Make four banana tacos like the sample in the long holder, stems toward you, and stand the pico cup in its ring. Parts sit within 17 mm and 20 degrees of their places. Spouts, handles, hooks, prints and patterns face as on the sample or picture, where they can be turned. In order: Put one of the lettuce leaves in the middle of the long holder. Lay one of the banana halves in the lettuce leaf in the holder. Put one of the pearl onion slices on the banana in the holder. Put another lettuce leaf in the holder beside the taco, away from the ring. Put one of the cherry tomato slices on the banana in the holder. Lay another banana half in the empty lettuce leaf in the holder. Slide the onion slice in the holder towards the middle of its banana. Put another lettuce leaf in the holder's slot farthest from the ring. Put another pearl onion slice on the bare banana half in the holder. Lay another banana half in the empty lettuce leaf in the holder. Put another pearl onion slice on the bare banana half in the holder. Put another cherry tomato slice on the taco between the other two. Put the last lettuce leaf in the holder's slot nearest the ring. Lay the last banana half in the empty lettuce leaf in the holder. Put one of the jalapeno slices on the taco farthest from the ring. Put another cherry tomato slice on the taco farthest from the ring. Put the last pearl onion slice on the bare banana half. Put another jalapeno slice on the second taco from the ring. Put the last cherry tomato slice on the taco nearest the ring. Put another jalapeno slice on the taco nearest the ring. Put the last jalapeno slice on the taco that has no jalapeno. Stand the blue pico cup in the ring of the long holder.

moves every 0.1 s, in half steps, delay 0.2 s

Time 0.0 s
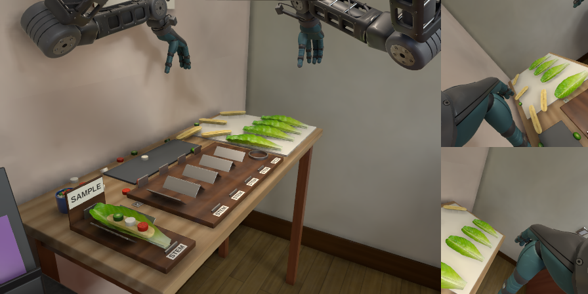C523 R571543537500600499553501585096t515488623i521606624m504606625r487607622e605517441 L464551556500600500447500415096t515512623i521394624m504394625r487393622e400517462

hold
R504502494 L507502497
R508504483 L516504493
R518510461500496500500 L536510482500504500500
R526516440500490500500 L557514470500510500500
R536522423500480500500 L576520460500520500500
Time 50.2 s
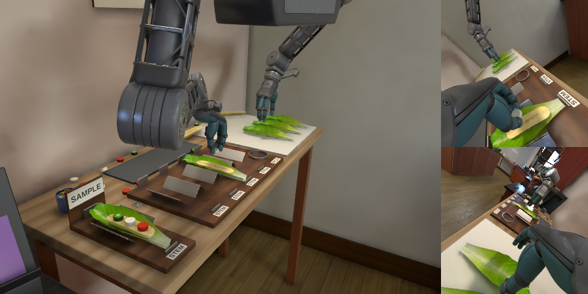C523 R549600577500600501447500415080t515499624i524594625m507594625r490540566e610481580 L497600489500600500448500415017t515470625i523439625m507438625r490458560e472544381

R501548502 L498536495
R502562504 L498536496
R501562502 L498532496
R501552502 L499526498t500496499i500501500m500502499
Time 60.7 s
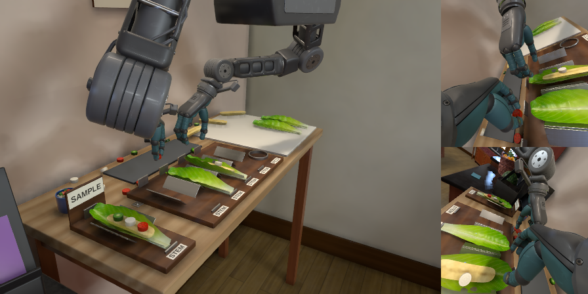C523 R480596501500600500417500444044t515517625i524576625m506576625r490540565e577538560 L461600478500600500494500400015t516469624i524439625m507439625r490458559e468533367

R491504568500536500500t500499500 L610500517499518498500
R489502568502536499500t500498500 L610500517500518500500
R489504568502538499500 L608500516500518500500
R493504569500538500500 L603500515502516499500
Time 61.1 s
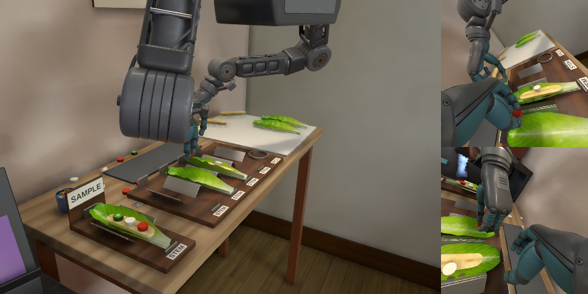C523 R478597515500600500405500468046t515516625i524577625m506577625r490540566e583537560 L484600481500600500480500402015t515469625i524439625m507439625r490458559e478537369

R491504569500538500500 L591500512501510497500
R491504568500538500500 L568500509499506498500
R490504566501538502500 L542500505
R491504568501538502500 L519500503
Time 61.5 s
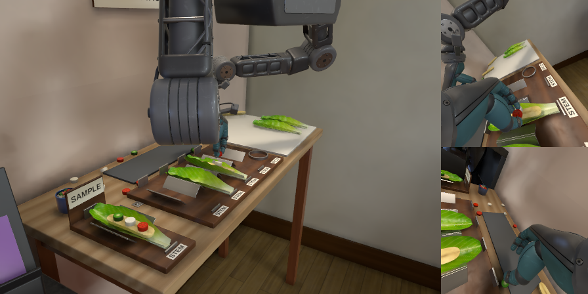C523 R477598529500600499400500495046t515516625i524578625m506578625r490540566e587537558 L503600484500600500472500404015t515469625i524439625m507439625r490458559e487540372

R491502569500538500500
R491502569502538499500
R489502568502536499500
R490504566500536500500e490510491
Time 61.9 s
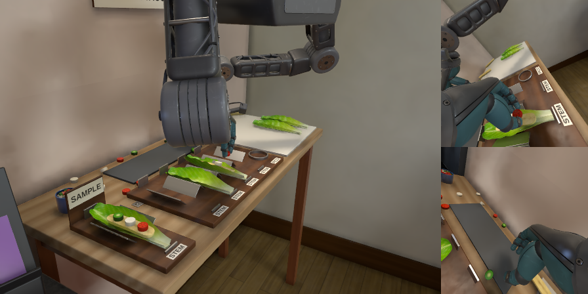C523 R475598544500600500402500522046t515516625i524578625m506578625r490540566e588539555 L505600484500600500472500404015t515469625i524439625m507439625r490458559e489540373

R491504569500538500500e488510492
R490502572500538500500 L500500500501500502500
R490504572500536500500
R490504577500532500500 Li500502500m499503499
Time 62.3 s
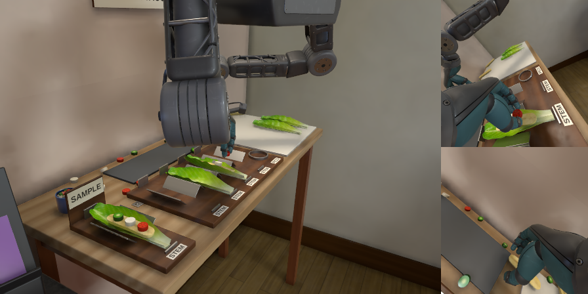C523 R473599558500600499412500547046t515516625i524578625m506578625r490540566e585541553 L505600484500600500472500404015t515469625i524439625m507439625r490458559e489540373

R488504577502524499500
R491502563502514499500
R494500540
R497500519
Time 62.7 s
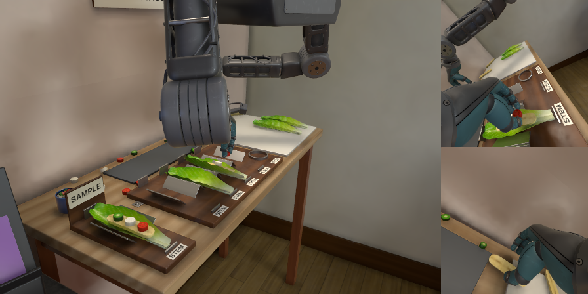C523 R471600573500600500422500562046t515516625i524578625m506578625r490540566e581542553 L505600484500600500472500404015t515469625i524439626m506439625r490458559e489540373

hold
hold
hold
hold
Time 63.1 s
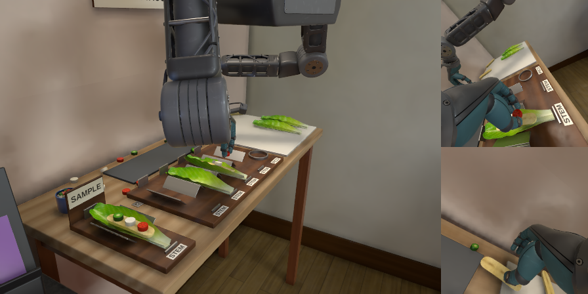C523 R471600576500600500422500562046t515516625i524578625m506578625r490540566e580542554 L505600484500600500472500404015t515469625i524439626m506439625r490458559e489540373

hold
L490500507500502500500
L480502513500508500500
R500500500 L462506523500520500500
L452508530500530500500e425524542
L447510534500532500500e423520548
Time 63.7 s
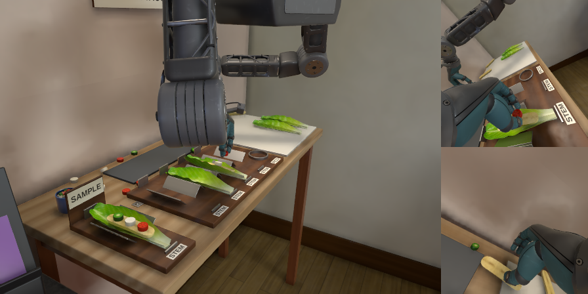C523 R471600576500600500422500562046t515516625i524578625m506578625r490540566e581542554 L502600486500600500468500405015t515469625i524439626m506439625r490458559e483542376

L453514532499528498500e433516545
L470526520499518498500
L484536507
L497532497
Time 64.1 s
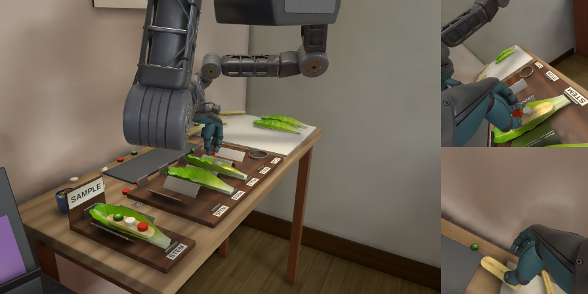C523 R471600576500600500422500562046t515516625i524578625m506578625r490540566e581542554 L492603492500600500449500414015t515469625i524439626m506439625r490458559e470546385

L495522494
L493512490
L492506488
L494504485
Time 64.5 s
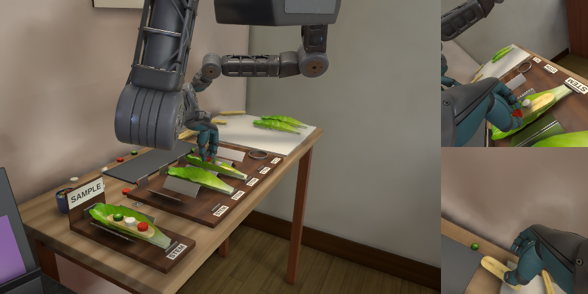C523 R471600575500600500422500562046t515516625i524578625m506578625r490540566e581542554 L490609492500600500448500415015t515469625i524439626m506439625r490458559e469545385

L492502488
L497492493
L500480500
L502468505
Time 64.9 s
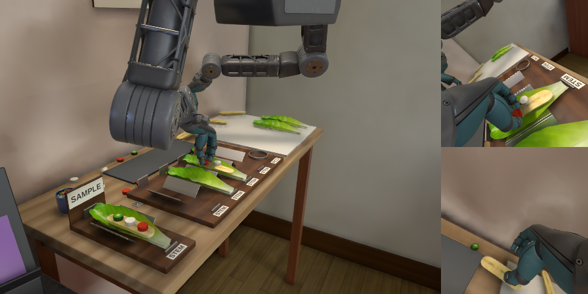C523 R471600575500600500422500562046t515516625i524578625m506578625r490540566e581542554 L489609489500600500448500415015t515469625i524439626m506439625r490458559e468544382

L504460509
L504462509
L505468506
L502482504
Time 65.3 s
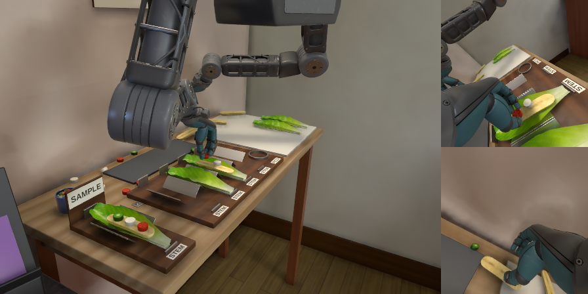C523 R471600575500600500422500562046t515516625i524578625m506578625r490540566e581542554 L490602490500600500448500415015t515469625i524439626m506439625r490458559e468544383

hold
L500500500
hold
hold
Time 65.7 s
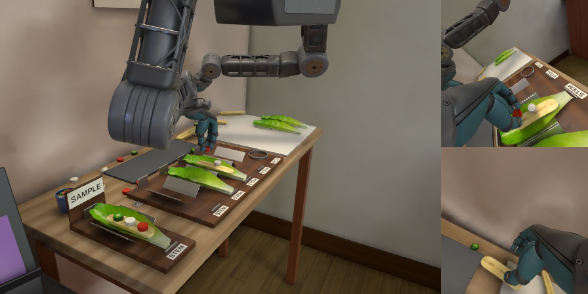C523 R471600575500600500422500562046t515516625i524578625m506578625r490540566e581542554 L490599491500600500448500415015t515469625i524439626m506439625r490458559e468544383

R501512502 L508504494500496500500
R501528502 L519508489500492500500
R505550502 L535514480500484500500
R506564504501498502500 L546518475500474500500
R506564504 L551522471500468500500
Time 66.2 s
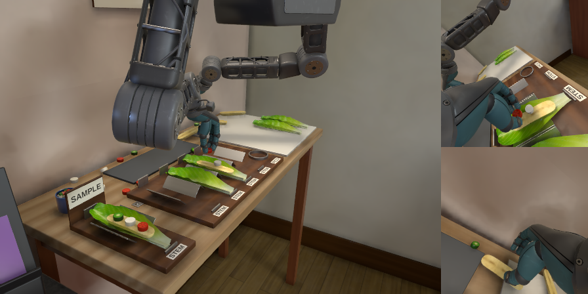C523 R471605576500600500422500562046t515516625i524578625m506578625r490540566e580543552 L494601489500600500453500412015t515469625i524439626m506439625r490458559e472544380

R503552503500498500500 L548522474500470500500
R500540500 L533524481501480502500
R498530501t500507500i500494500m500494500 L519526489
R500518500t500513500i500488500m500488500 L508524494e516496497
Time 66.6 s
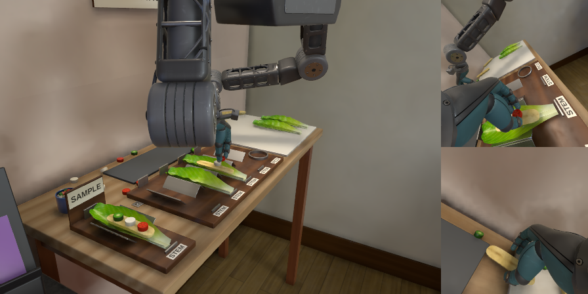C523 R472617576500600500421500561046t515516625i524578625m506578625r490540566e579544550 L503605484500600500471500404015t515469625i524439626m506439625r490458559e487541374

R498506501i500488500m500488500 L504520498500500500500t499496499
Rt500504499i500499499m500498499 L500514500t500499500i500501500m500501500
Rt500504498i499499499m500500499r500500497 L500508500t500501500i500499500m500499500
Rm500501499 Lt500503500i500496500m500497500
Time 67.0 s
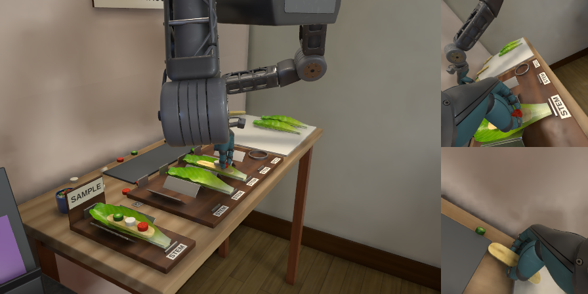C523 R472619576500600500421500561028t515525625i524569626m506567625r490540566e578545549 L504610483500600500472500404015t515470625i524439626m506439626r490458559e489540374

Rt500506499i499495500m500497500r500500497 Lt500505500i500494500m500495500
Rm500496500r500500497 Lt500507500i500492500m500492500r500501503
Lt500504500r500501505
Rr500501497 L500496500r500501506
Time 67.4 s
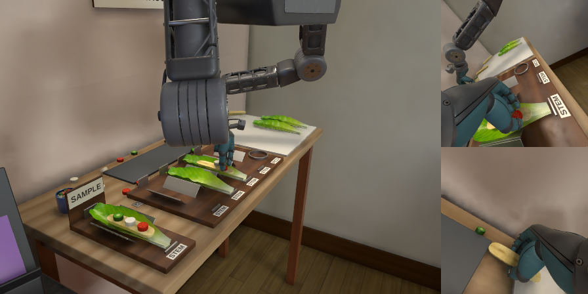C523 R472619576500600500421500561027t515527624i523569625m506568625r490540562e578545549 L504610483500600500472500404025t515475625i524434626m506434626r490459559e489540374

Rm500498499 L500490500
R501496502t501506499 L499482498t500499500m501500500r500500503
R500490500 L495474498
R500480500 L478460495i500501500
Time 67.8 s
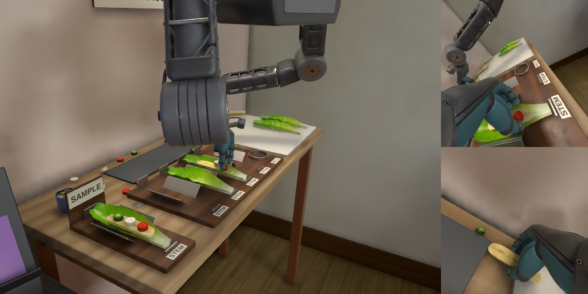C523 R472619576500600500421500561026t515526624i523568626m506567625r490541559e578544549 L504608483500600500472500404031t515476625i524430626m506430626r490460565e489540373

R500468500 L456454489500502500500
R500442496e515488519 L426468482500508500500
R501422487 L407486478500514500500
R504424459500494500500 L398498477500516500500
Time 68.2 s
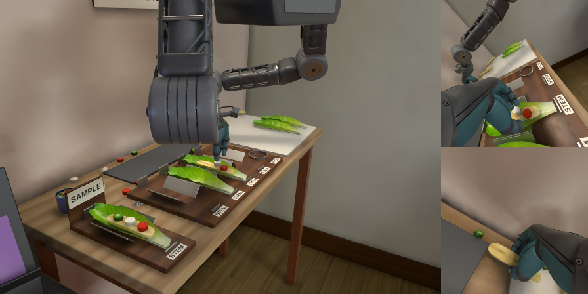C523 R472612576500600500421500561026t515527624i523568626m506567625r490541559e580543551 L496600481500600500470500405030t515476625i524431626m507430626r490460566e481538370

R510442428500484500500 L399500475500516500500
R513470411500474500500 L398502473500516500500
R511488416500466500500 L398500473500516500500e415456492
R509498422500462500500 L397500476500514500500
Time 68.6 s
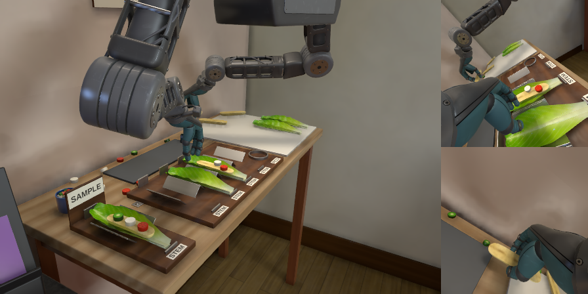C523 R474600564500600500415500553026t515527624i523568626m506567625r490541559e585541552 L475600476500600500459500409030t515476625i524431626m507430626r490460566e459531368

R511500425499462498500 L402500476499514498500
R511502425499462498500 L409500477499512498500
R508500429500460500500 L419500479500510500500
R510500428498460501500 L443502484500506500500
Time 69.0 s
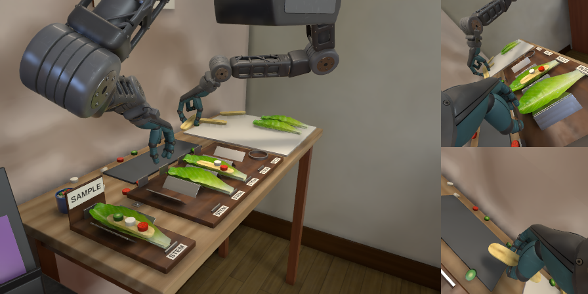C523 R476600548500600501404500528026t515527624i523568626m506567625r490541559e588539554 L454600471500600500450500413030t515476625i524431626m507430626r490460566e445522367

R510500428498462501500 L465502491
R510500428500462500500 L485500496
R510500428500462500500 L495500498
R510500428500462500500
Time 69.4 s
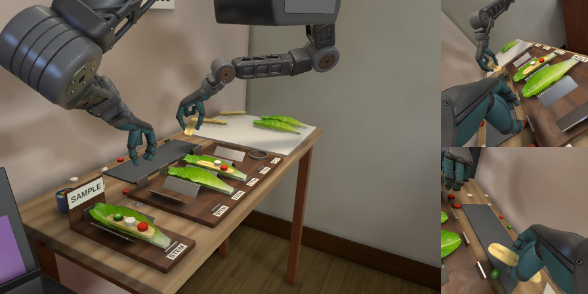C523 R477600533500600501400500500026t515527624i523568626m506567625r490541559e588537557 L445600469500600500448500415030t515476625i524431626m507430626r490460566e441519367

R510498428500462500500
R509498426499460498500
R509500426497460499500
R510500428498462501500
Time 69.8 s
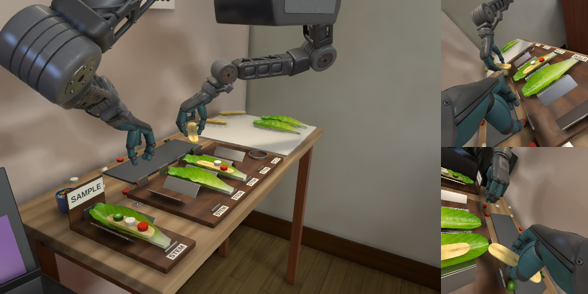C523 R479599518500600501404500473026t515527624i523568626m506567625r490541559e585537558 L445600469500600500448500415030t515476625i524431626m507430626r490460566e441519367

R510500428500462500500
R509498426500462500500
R507498427500462500500
R510500428500462500500
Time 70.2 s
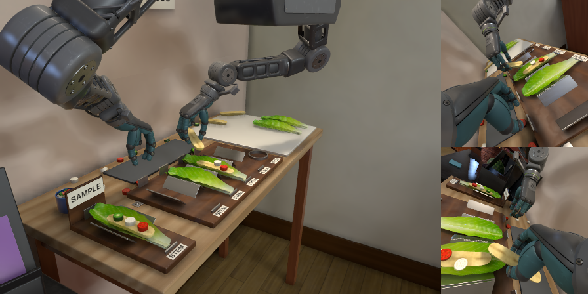C523 R481599502500600500415500447026t515527624i523568626m506567625r490541559e579539559 L445600469500600500448500415030t515476625i524431626m507430626r490460566e441519367

R511500427500462500500
R509500426499460498500
R510500423499462498500
R510498419500468500500
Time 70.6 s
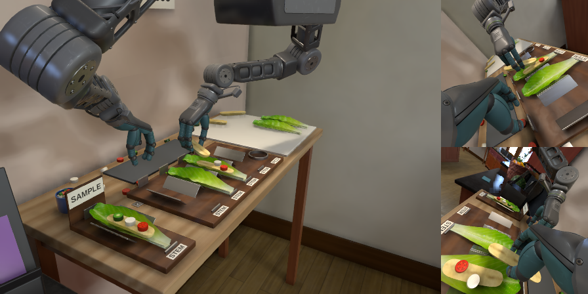C523 R483600487500600501433500426026t515527624i523568626m506567625r490541559e570541558 L445600469500600500448500415030t515476625i524431626m507430626r490460566e441519367

R512500418500476500500
R508500435498486501500
R505498456498494501500
R503498481
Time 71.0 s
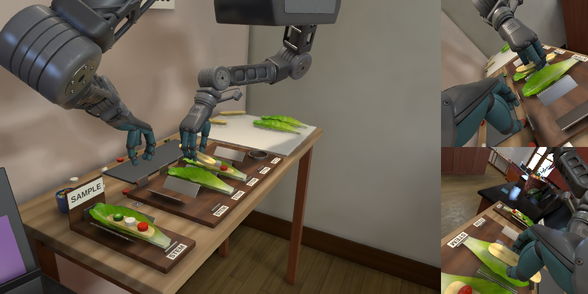C523 R485600471500600500447500415026t515527624i523568626m506567625r490541559e563545552 L445600468500600500448500415030t515476625i524431626m507430626r490460566e441519367

hold
R500500500
R500500500
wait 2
R500510500 L489500500
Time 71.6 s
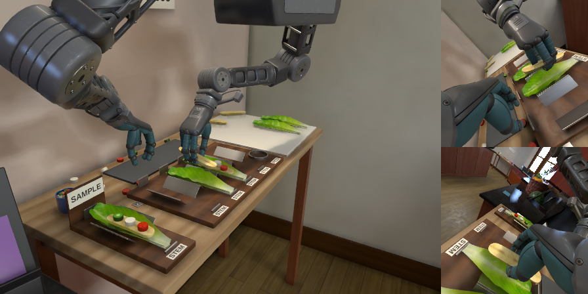C523 R485599469500600500448500415026t515527624i523568626m506567625r490541559e562546550 L445600469500600500448500415030t515476625i524431626m507430626r490460566e441519367

R503524501 L478500499500498500500
R504540500500502500500 L455500498500492500500
R506550499 L437500495500484500500
R504548498500502500500 L419500495500476500500
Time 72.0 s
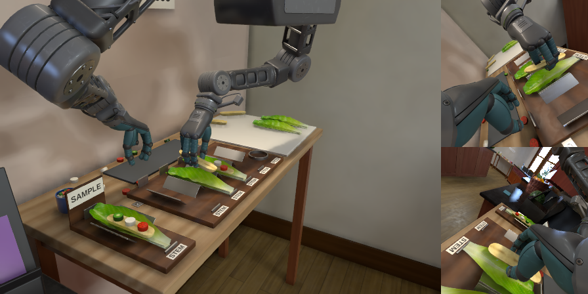C523 R486604469500600500447500415026t515527624i523568626m506567625r490541559e563546550 L441600469500600500450500414030t515476625i524431626m507430626r490460566e440519367

R502538499 L410500494500472500500
R500528500 L413500497500474500500
R500522500t501504499i500497499 L427500498500478500500
R500514500t500501500i500499500m500499500 L446500498500486500500
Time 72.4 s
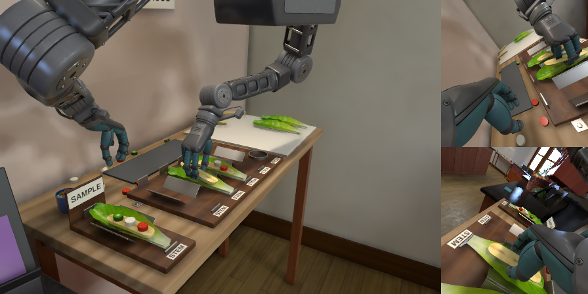C523 R486613469500600500447500415026t515527624i523568626m506567625r490541559e564547548 L423600467500600500466500406030t515476625i524431626m507430626r490460566e438517368

Rt500499500i500501500m500501500 L468500497
Rt500497500i500504500m500504500 L485500500
Rt500495500i500506500m500506500 L496500500
Rt500493500i500507500m500508500r500499503
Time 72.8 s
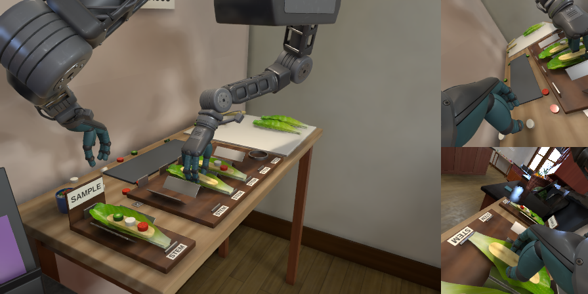C523 R486614469500600500447499415028t515525624i523569625m506567625r490541559e564547548 L415600467501600500472500404030t515476625i524431626m507430626r490460566e437518369

Rt501492500i500507500m500508500r500499505
R500498500t501493500i500506500m500507500r500499505
R500492500t501492501i501507501m500507501r500500504
R500484500t500493501
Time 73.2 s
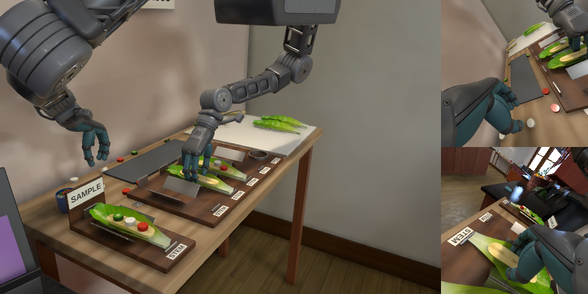C523 R486614469500600500447499415036t515522624i523573625m506573624r490540564e564547548 L415600467500600500472500404030t515476625i524431626m507430626r490460566e437518369

R501474502t500495501m500504502
R504452509t500504500i500498500m500499500
R510440517500502500500t500509499i499495499m500496499r500500498
R514450522500514500500t500506500i500494500m500494500r500500501
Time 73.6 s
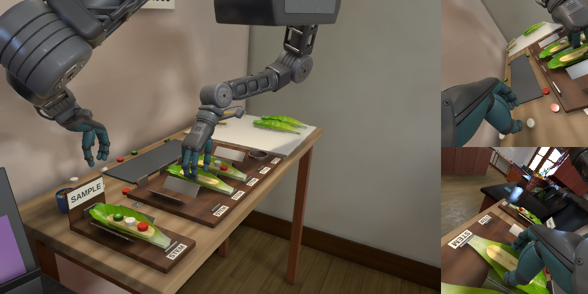C523 R487608469500600500447500415048t515516625i524578626m506579626r490540566e564546549 L415600467500600500472500404030t515476625i524431626m507430626r490460566e437518369

R513472520499526498500t500504500i500495500m500495500r500500501
R512488517499534498500t500502500i500496500m500496500
R508492514500538500500t500501500i500499500m500499500
R508496514502538499500t500505499i500497499m500497499r500500498
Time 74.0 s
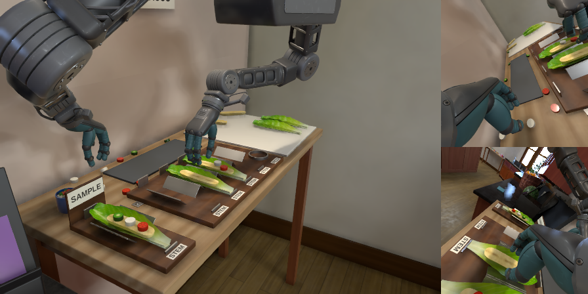C523 R489601473500600499434500425034t515523624i524571625m506572625r490540566e572545550 L415600467500600500471500404030t515476625i524431626m507430626r490460566e437518369

R510496513500538500500t500501500i500499500m500499500r500500499
R509498516500538500500t500505499i500497499m500497499r500500498
R509498516501536502500t500501500i500500501m500500501r500500501e545498473
R509500516503536501500t500504500i500498500m500498500r500500499e542498471
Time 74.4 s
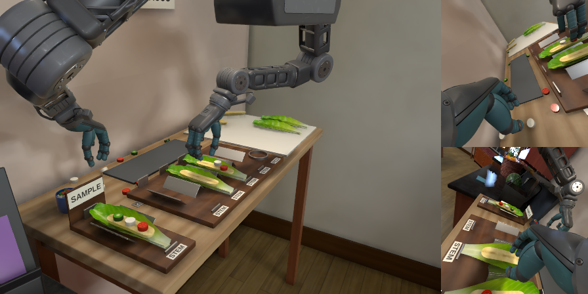C523 R491600476500600499416500446029t515526624i524569625m506570625r490540565e583546544 L415600467500600500471500404030t515476625i524431626m507430626r490460566e437518369

R510500517500538500500t500499500i500501500m500500501r500500501
R512500517500538500500t500497501
R511500519500538500500i500501500
R510500517500538500500
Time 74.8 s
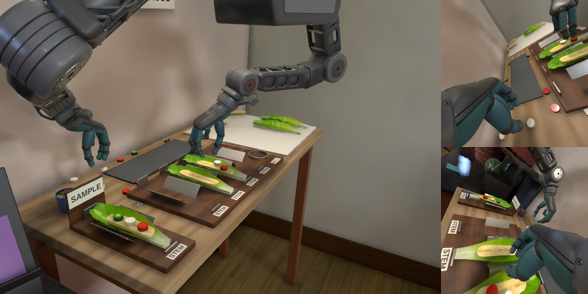C523 R493600480500600500405500470027t515527624i524569625m506569625r490540565e592545538 L415600467500600500471500404030t515476625i524431626m507430626r490460566e437518369

R510500517500536500500
R512502517502536499500
R510502517502538499500
R512500517500538500500
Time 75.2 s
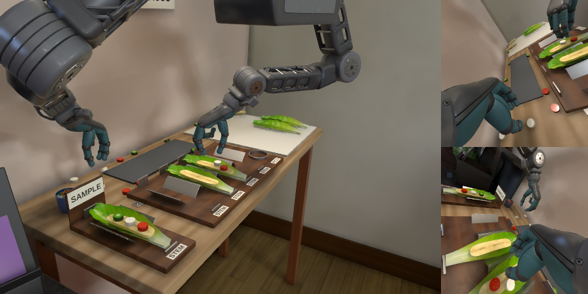C523 R496600484500600500400500496030t515524625i524569625m506570626r490541566e599544529 L415600467500600500471500404030t515476625i524431626m507430626r490460566e437518369

R510500517501538502500
R511500519501538502500e521494462
R513502518500536500500e516494467
R512500521500526500500
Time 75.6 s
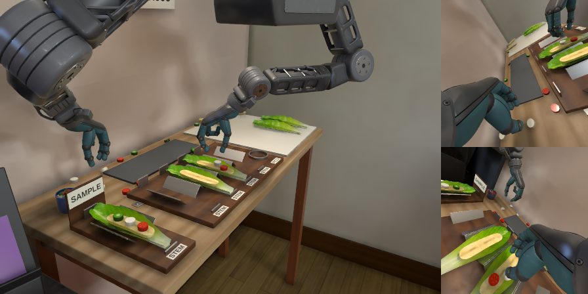C523 R498600487500600500403500523030t515524625i524569625m506570626r490541566e604542520 L415600467500600500471500404030t515476625i524431626m507430626r490460566e437518369

R510500517502516499500
R508500512502508499500
hold
hold
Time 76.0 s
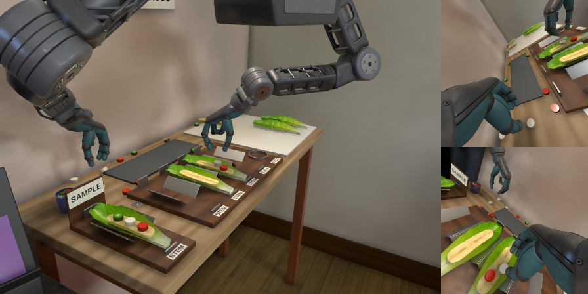C523 R500600491500600500407500537030t515524625i524569625m506570626r490541566e607541517 L415600467500600500471500404030t515476625i524431626m507430626r490460566e437518369

R500502500500500500500
hold
R500510500
R500520500
R499532498
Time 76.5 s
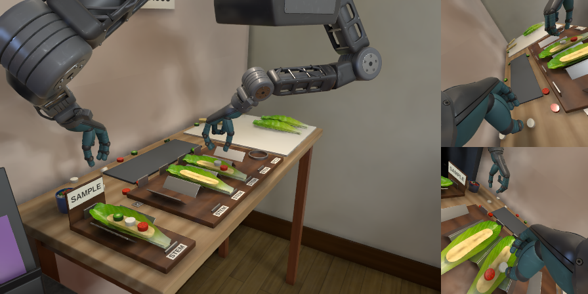C523 R500600491500600500407500537030t515524625i524569625m506570626r490541566e607541517 L415600467500600500471500404030t515476625i524431626m507430626r490460566e437518369

R499536498
R502536499
R502530499
R500526500
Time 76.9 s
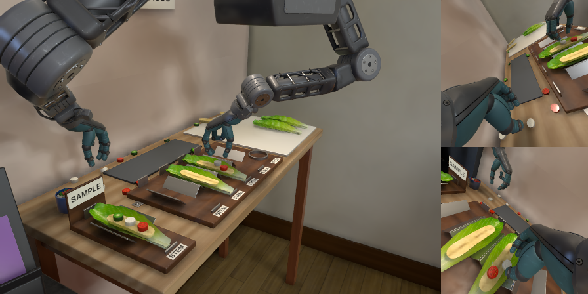C523 R500607490500600500407500537030t515524625i524569625m506570626r490541566e606542516 L415600467500600500471500404030t515476625i524431626m507430626r490460566e437518369

R497520499
R500512500
R500504500
hold
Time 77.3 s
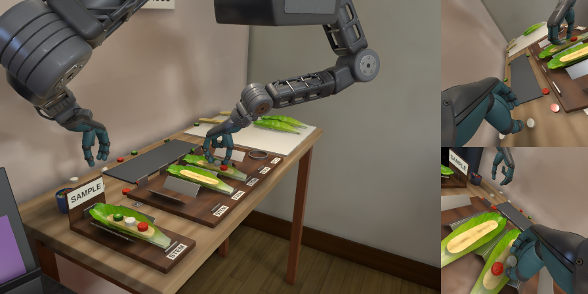C523 R500612490500600500407500537030t515524625i524569625m506570626r490541566e605542516 L415600467500600500471500404030t515476625i524431626m507430626r490460566e437518369

Rt500507500i500496501m500494500
hold
Ri500495500m500494500
Rt500505499i500493499m500494499
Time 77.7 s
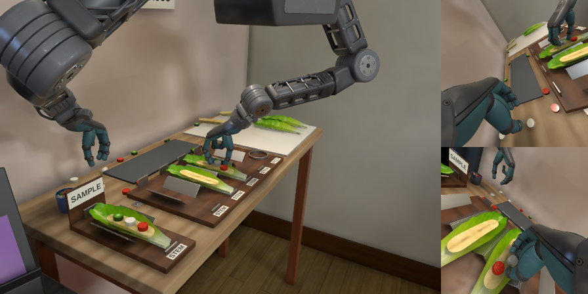C523 R500612490500600500407500537025t515527625i524568626m506567626r490541566e605542516 L415600467500600500471500404030t515476625i524431626m507430626r490460566e437518369

Rt500501499i500493499m500499499
Ri500494500
Ri499500500m500499500
Rt500507498i499500499m500496499r500500499
